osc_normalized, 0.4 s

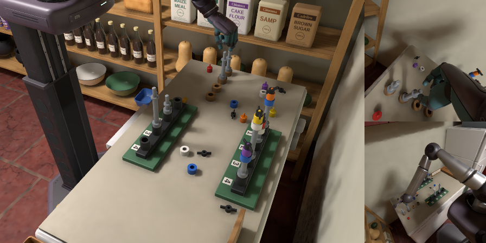R 494 335 166, 3 0 -100, 100 5 3, 12, tips 15 28 124, 15 66 125, 7 44 74, -10 40 66, -21 39 59. Base. Camera 870 -681 739, -36 66 -66, 88 48 0

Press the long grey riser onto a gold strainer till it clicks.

[-0.003, -0.003, -0.146, 0.000, 0.000, 0.000, 0.78, 0.000, 0.014, 0.000, 0.001, -0.009, 0.000, 0.000, 0.000, 0.000, 0.000, 0.000, 0.000, 0.000, 0.000, 0.000, 0.000, 0.000, 0.000]
